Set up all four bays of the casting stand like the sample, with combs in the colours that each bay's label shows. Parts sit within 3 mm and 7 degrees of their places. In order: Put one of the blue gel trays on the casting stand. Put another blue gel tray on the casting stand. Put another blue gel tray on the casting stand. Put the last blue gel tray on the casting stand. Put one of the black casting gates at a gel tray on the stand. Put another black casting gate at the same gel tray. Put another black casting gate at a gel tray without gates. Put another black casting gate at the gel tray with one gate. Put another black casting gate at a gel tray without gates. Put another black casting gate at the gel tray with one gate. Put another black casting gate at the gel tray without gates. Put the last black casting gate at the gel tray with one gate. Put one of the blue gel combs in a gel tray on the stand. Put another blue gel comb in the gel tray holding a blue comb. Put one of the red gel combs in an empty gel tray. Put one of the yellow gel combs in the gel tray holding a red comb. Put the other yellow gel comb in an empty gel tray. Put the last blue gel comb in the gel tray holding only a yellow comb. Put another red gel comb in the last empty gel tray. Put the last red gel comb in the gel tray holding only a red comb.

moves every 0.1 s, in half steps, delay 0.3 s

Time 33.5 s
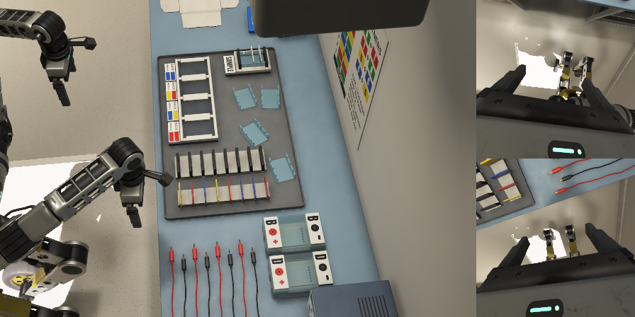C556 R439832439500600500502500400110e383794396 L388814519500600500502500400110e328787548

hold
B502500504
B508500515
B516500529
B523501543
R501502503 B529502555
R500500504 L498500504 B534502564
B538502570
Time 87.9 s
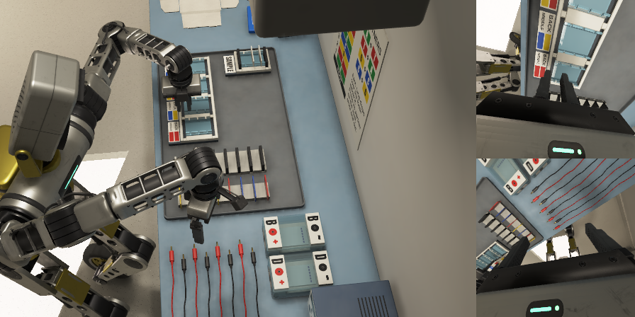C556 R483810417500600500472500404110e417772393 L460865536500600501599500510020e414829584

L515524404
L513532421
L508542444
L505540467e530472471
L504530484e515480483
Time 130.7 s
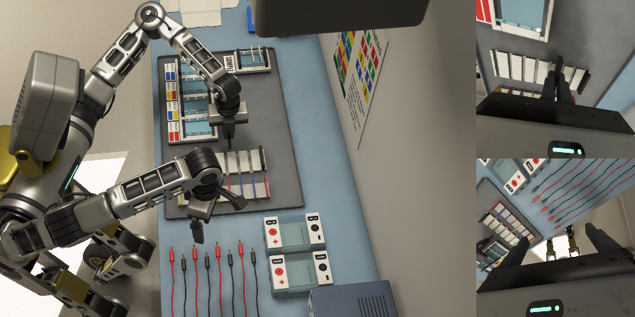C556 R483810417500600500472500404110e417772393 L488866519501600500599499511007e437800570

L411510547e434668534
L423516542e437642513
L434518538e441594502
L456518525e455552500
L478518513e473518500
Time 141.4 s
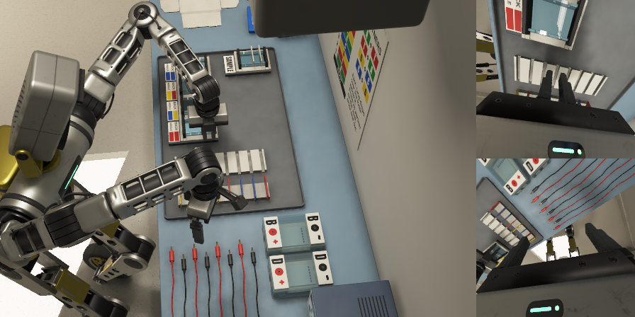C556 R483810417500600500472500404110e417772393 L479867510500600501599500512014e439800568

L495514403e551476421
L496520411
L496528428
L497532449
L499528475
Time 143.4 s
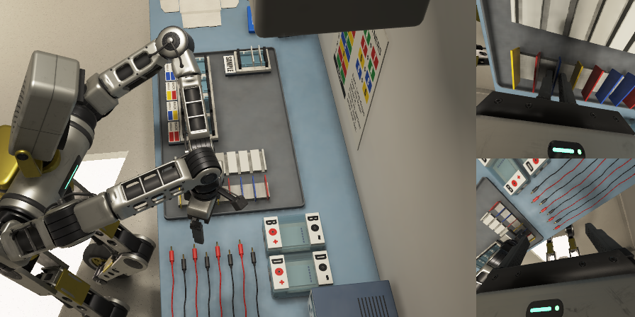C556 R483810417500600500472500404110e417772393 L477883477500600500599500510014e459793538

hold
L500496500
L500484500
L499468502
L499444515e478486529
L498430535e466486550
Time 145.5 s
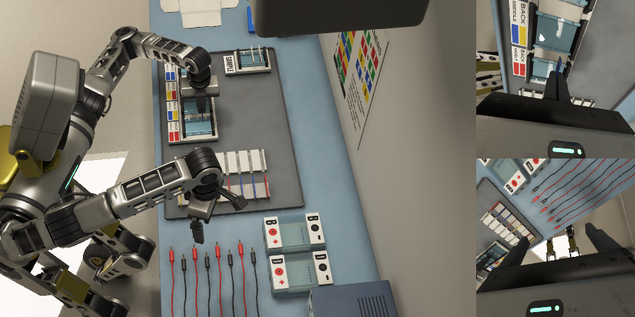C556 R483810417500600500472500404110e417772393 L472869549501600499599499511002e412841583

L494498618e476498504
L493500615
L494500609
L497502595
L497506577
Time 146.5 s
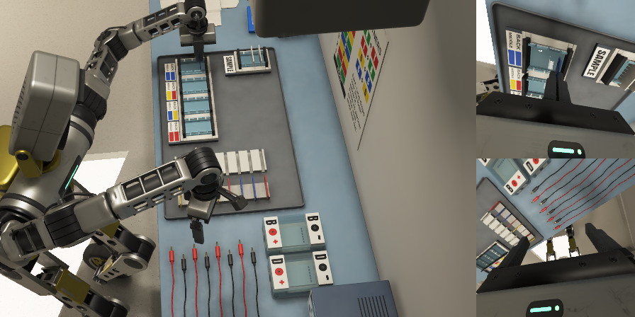C556 R483810417500600500472500404110e417772393 L469870599500600500599500511002e403842584

hold
L500508500
L502518501
L500524500
L500524500500498500500
L500522500
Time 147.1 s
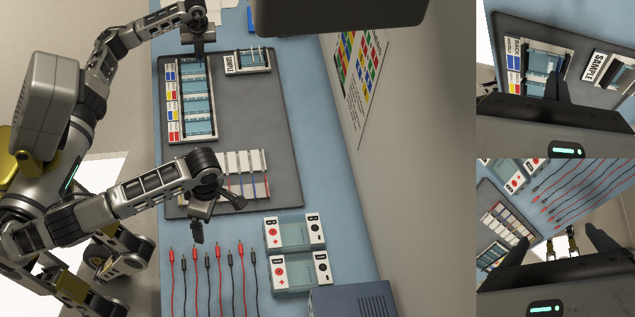C556 R483810417500600500472500404110e417772393 L469872600500600500599499511002e403842584

L500520500
L500514500
L500510500
hold
hold
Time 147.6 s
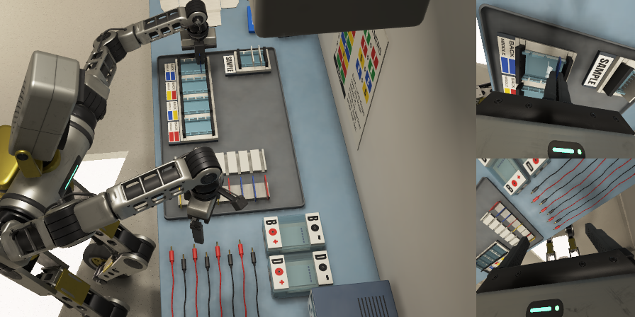C556 R483810417500600500472500404110e417772393 L469878600500600500599500512002e402843584

hold
L500500500500500500510
L500500500500500500505
L500500500500500500505
hold
L500492500
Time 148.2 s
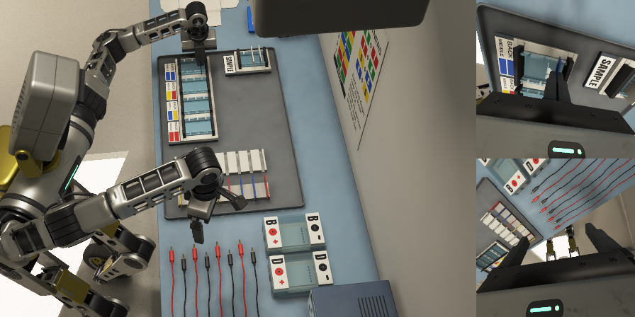C556 R483810417500600500472500404110e417772393 L469879600500600500599500512012e402843584

L500478500
L502454492
L505428480
L511424456e522470505
L520442425e520462505
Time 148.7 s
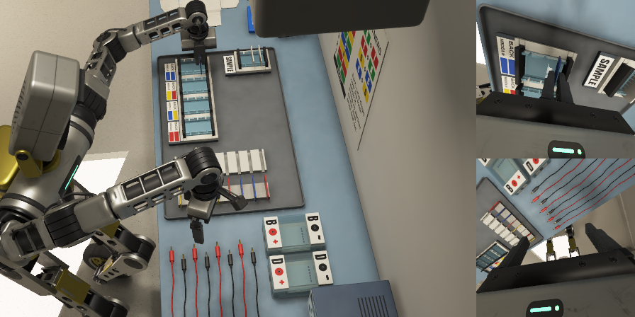C556 R483810417500600500472500404110e417772393 L469875600500600500599500512007e403842584

L526468403499500502507
L531488395
L532498393
L530500392
L530500392
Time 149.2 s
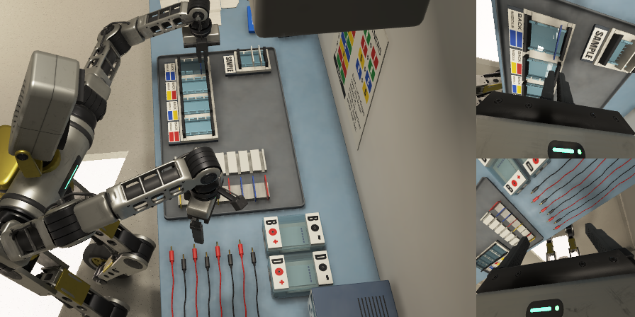C556 R483810417500600500472500404110e417772393 L474861583500600501599500512014e409835585

L531500390
L531502390
L531502390
L531502390
L532500391
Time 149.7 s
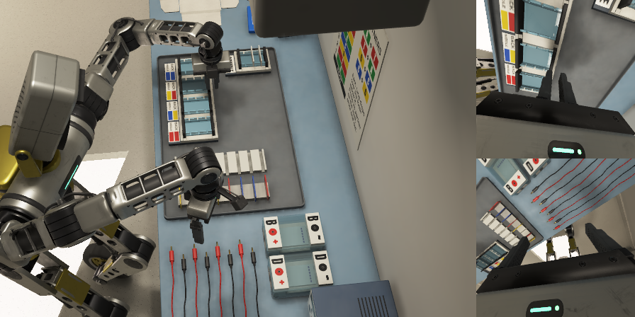C556 R483810417500600500472500404110e417772393 L482861554500600501599500512014e421824582

L532500391e566434453
L532500391e565430443
L532500391e564430431
L532500391
L532504391498502499500e558448415
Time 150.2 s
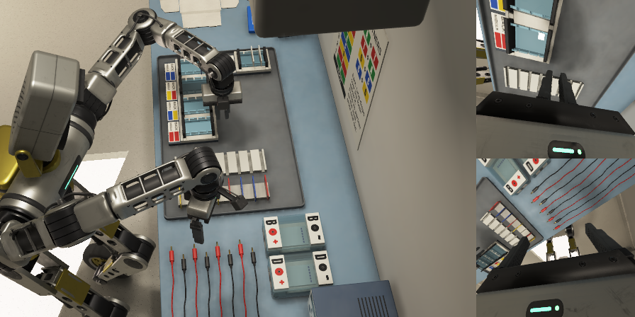C556 R483810417500600500472500404110e417772393 L491861524499600501599501512014e439807571

L532508391e556456407
L532520395
L529534403
L524546420
L518554446
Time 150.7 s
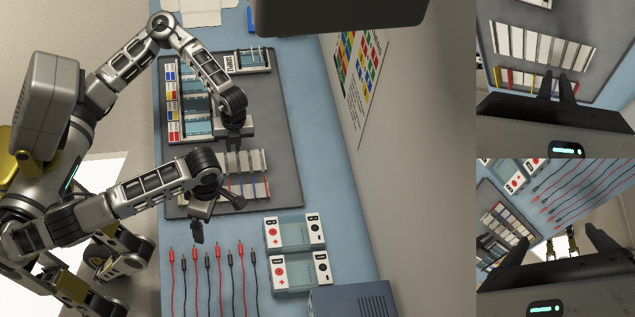C556 R483810417500600500472500404110e417772393 L499862495499600500599501511014e455794547

L510550471
L505536489
L503520499
hold
hold
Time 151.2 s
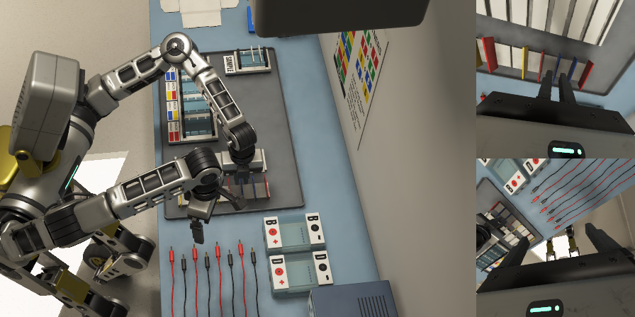C556 R483810417500600500472500404110e417772393 L503874480499600500599501511014e463798535

hold
L501512498
L501526498
L500532500
L500526500
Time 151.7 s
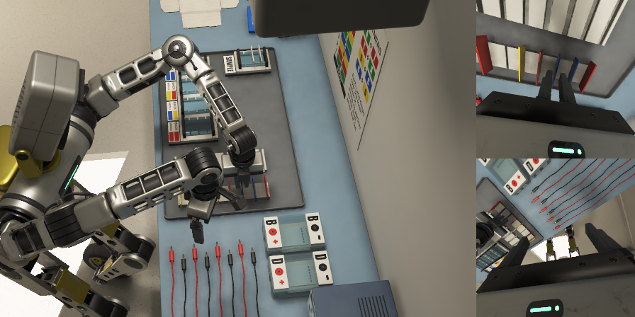C556 R483810417500600500472500404110e417772393 L503876480500600500599500511014e463798535

L500514500
L502506501
hold
L500500500500500500486
hold
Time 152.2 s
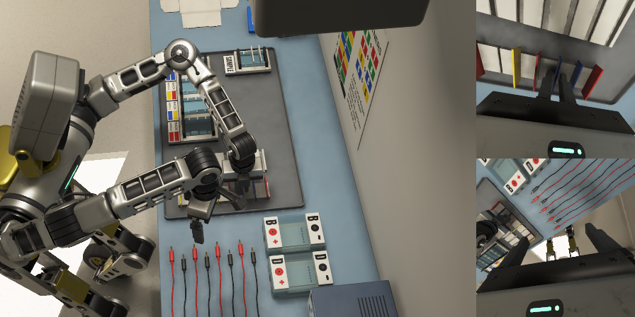C556 R483810417500600500472500404110e417772393 L503882480500600500599500511014e464800534

hold
L500500500
L500494500
L500480500e496496507
L496460507e489488517
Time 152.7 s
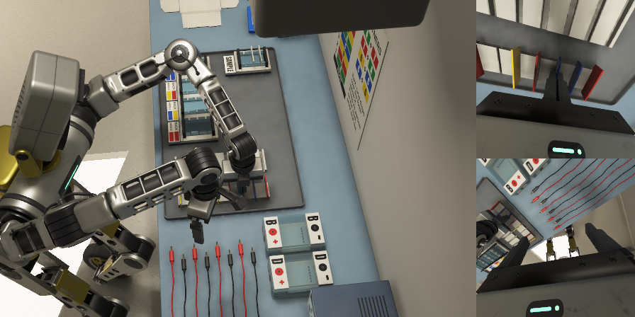C556 R483810417500600500472500404110e417772393 L504882480500600500599500511002e464800534

L493440523e480478530
L486436546
L475448572
L469466592
L467480602
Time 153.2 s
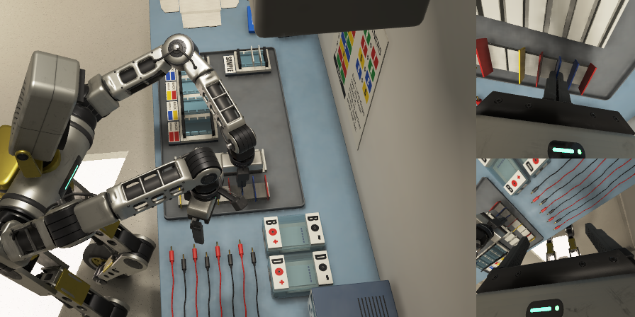C556 R483810417500600500472500404110e417772393 L503872483500600500599500511002e460796541

L467490602
L465498601e439538586
L466500604
L468500605
L466500604
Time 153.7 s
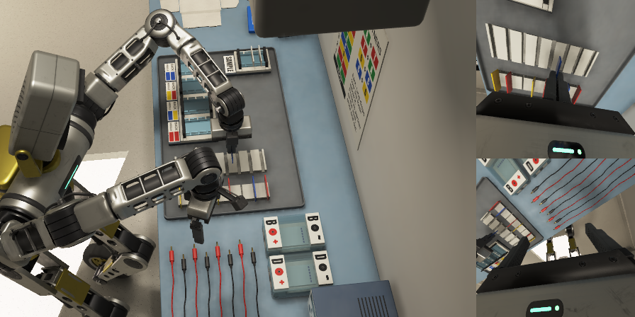C556 R483810417500600500472500404110e417772393 L494865508500600499599500511002e445800564

L466502604
L466502604
L466500604
L466500604503498499500
L467500606e446586509
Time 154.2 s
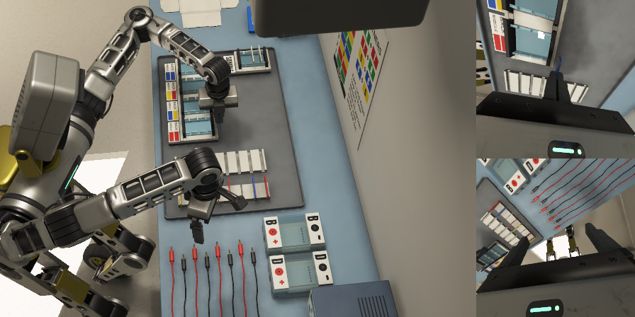C556 R483810417500600500472500404110e417772393 L485866536500600499599500511002e425819581

L467500606e449564503
L465500605e452540503
L465500605e450516506
L467502606e452502507
L468502605e462496505
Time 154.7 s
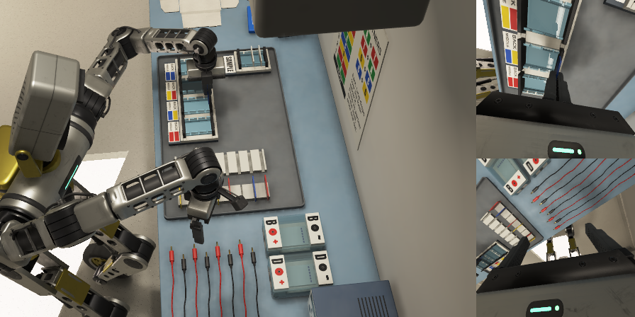C556 R483810417500600500472500404110e417772393 L475866563501600499599499511002e410841583

L468506600e467498503
L471510588
L477514573
L485516553
L492516529
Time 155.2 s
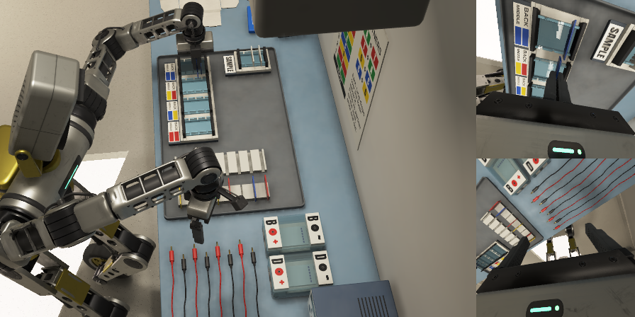C556 R483810417500600500472500404110e417772393 L466867590501600499599500512002e400842584

L498512513
hold
L500502500
hold
hold
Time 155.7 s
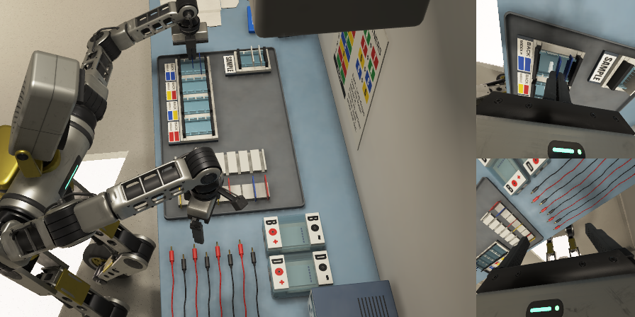C556 R483810417500600500472500404110e417772393 L463871600500600500599500511002e398843584

L500508500
L498516499
L498522499
L500524500
L500522500
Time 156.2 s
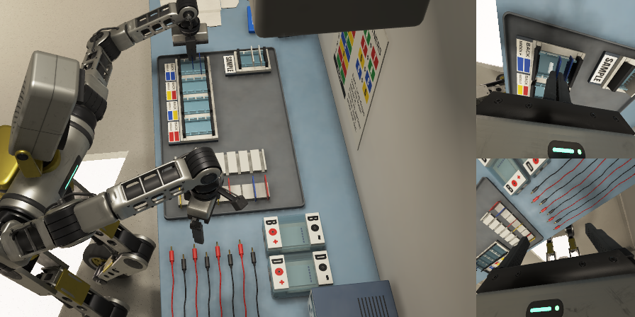C556 R483810417500600500472500404110e417772393 L463872600500600500599500512002e397843584

L500520500
L500516500
L500510500
hold
hold
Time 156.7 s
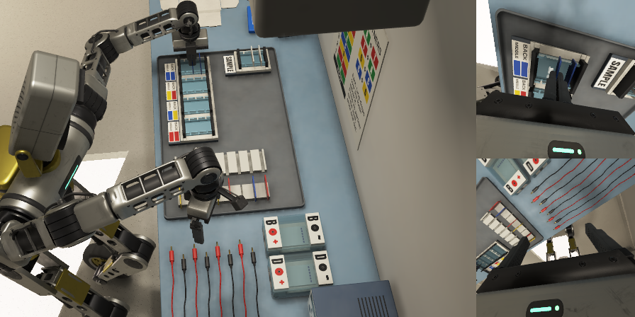C556 R483810417500600500472500404110e417772393 L463878600500600500599500511002e396845584

L500500500500500500510
hold
hold
hold
L500498500
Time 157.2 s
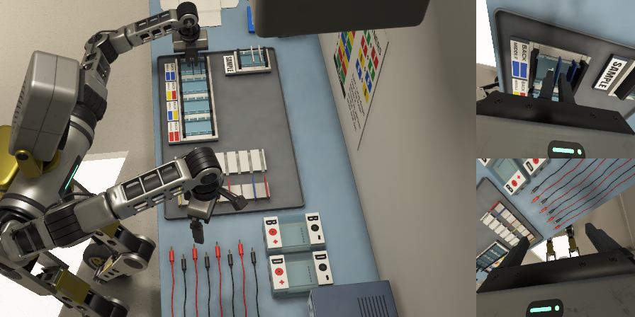C556 R483810417500600500472500404110e417772393 L463878600501600500599499512012e395845584

L500486500
L502470496
L502446483
L500430464e513476506
L502442434e505468507
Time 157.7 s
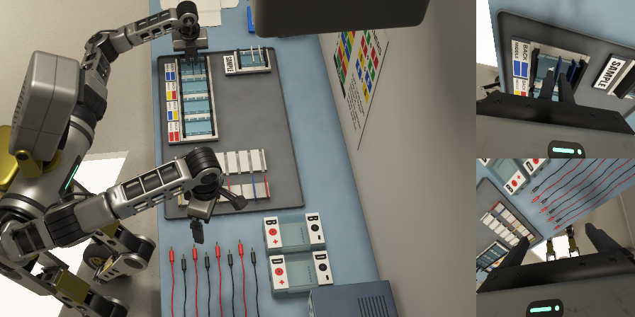C556 R483810417500600500472500404110e417772393 L463875599501600500599499512012e396844584

L504466408499500502503e499472506
L503484396
L503494392
L504500390
L504502390
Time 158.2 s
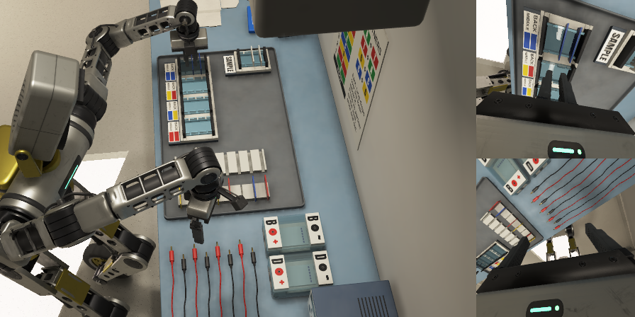C556 R483810417500600500472500404110e417772393 L463863581500600500599500511015e398838585

L504502390
L505500388
L505500388
L505500388
L506500391
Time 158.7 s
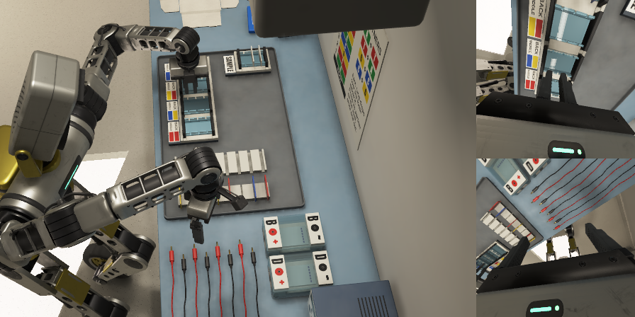C556 R483810417500600500472500404110e417772393 L465863551500600500599500511015e407834585

L507500389
L505500388
L505500388e582422456
L504502390e580412444
L506502391498500499500e578410430
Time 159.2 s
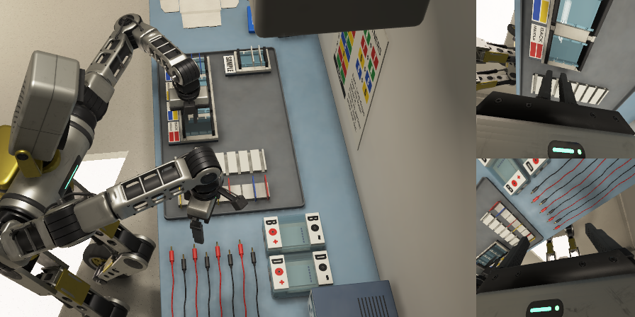C556 R483810417500600500472500404110e417772393 L466863522500600501599500511015e426820580

L505506388e575416417
L507510389
L506522395e561438401
L506532404e554456402
L505542428498500499500
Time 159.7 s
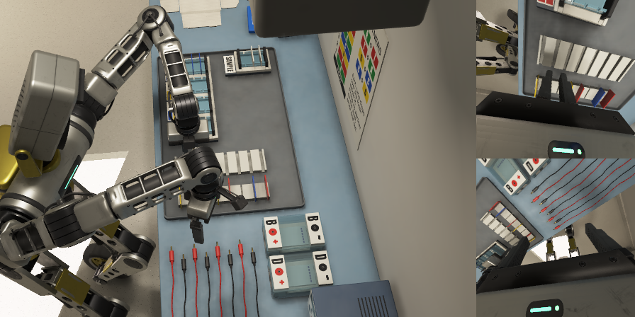C556 R483810417500600500472500404110e417772393 L467864493500600501599500511015e447798561

L505546454
L505538478
L502526492
L501514498
hold
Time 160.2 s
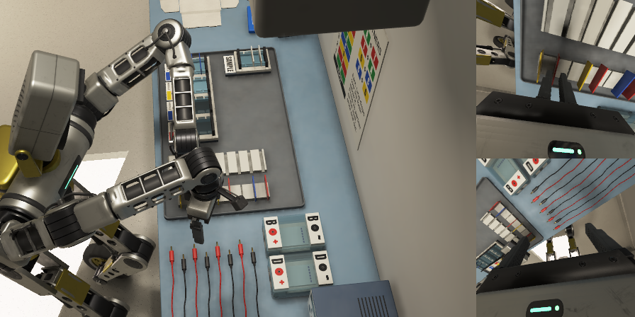C556 R483810417500600500472500404110e417771393 L468874476500600500599500511015e458793543

hold
hold
L500512500
L500524500500502500500
L500530500
L500526500
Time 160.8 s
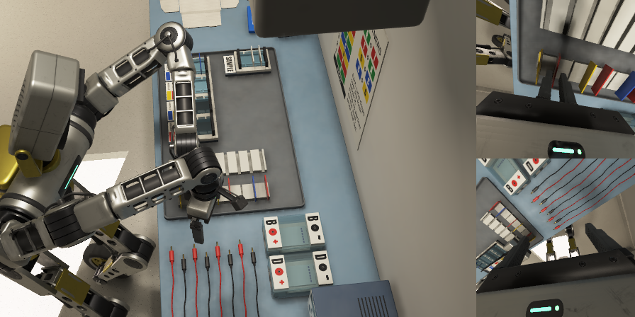C556 R483810417500600500472500404110e417771393 L468876476500600500599500511015e458794542

L500516500
hold
hold
L502500501500500500485
hold
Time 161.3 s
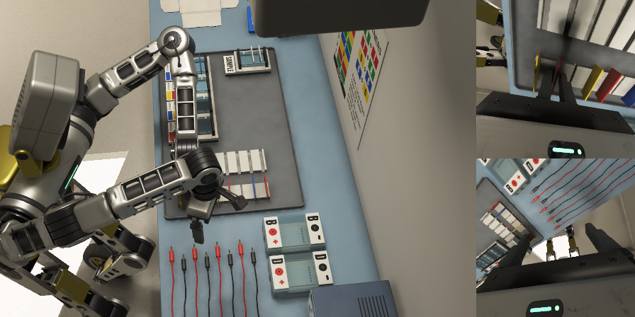C556 R483810417500600500472500404110e417771393 L468882476500600500599500510015e460796540

L500500500
hold
L500498500
L500488500
L501470503
